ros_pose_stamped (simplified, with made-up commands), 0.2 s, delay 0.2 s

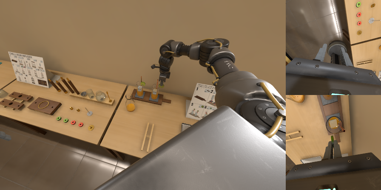R 562 -463 228, 0 0 -100, 71 -71 0, 5. L 505 394 382, 0 0 -100, 26 -96 0, 42. Base. Head -30 51. Camera 117 -38 833, 54 -31 -78, -50 -87 0
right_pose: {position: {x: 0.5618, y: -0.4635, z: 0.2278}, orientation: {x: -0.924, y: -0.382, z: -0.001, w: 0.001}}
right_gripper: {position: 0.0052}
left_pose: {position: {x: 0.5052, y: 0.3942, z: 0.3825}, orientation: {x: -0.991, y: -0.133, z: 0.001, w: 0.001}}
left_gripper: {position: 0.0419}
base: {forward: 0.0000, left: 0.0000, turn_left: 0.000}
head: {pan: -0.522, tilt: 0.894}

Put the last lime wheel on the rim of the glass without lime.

right_pose: {position: {x: 0.5822, y: -0.4625, z: 0.2353}, orientation: {x: -0.924, y: -0.383, z: -0.002, w: -0.001}}
right_gripper: {position: 0.0000}
left_pose: {position: {x: 0.5049, y: 0.3941, z: 0.3830}, orientation: {x: -0.991, y: -0.133, z: 0.001, w: 0.001}}
base: {forward: 0.0000, left: -0.0001, turn_left: 0.000}
